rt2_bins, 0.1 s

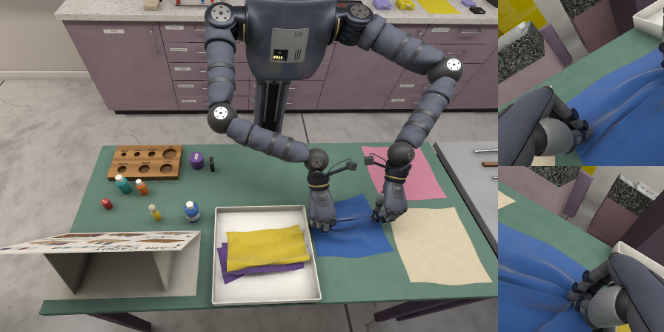R 634 95 33, 10 18 -98, 99 -1 10, 0, tips 14 46 122, 25 51 125, 3 56 126, -13 48 122, -28 50 109. L 616 261 33, 10 -18 -98, -99 1 -10, 0, tips 14 -48 124, 22 -50 125, 4 -48 126, -13 -47 122, -28 -49 109. Base. Camera 978 -197 826, -59 6 -80, 6 100 3

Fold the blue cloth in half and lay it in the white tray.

0 128 128 132 128 128 128 255 128 127 129 128 129 128 128 128 128 128 127 127 128 127 128 128 128 132 128 128 128 255 128 128 128 128 128 128 128 128 128 128 128 128 128 128 128 128 128 128
